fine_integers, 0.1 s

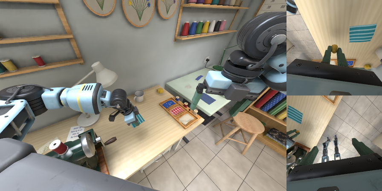R 402 -158 413, 0 0 -100, 0 -100 0, 110. L 451 130 170, 14 -30 -94, 90 43 0, 19. Base. Camera 143 19 651, 74 17 -65, 22 -97 0
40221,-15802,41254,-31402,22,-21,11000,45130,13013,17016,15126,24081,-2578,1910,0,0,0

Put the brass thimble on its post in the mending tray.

40223,-15814,41209,-31397,22,-5,11000,45802,8946,15215,13579,24830,-2224,1177,8,-7,0
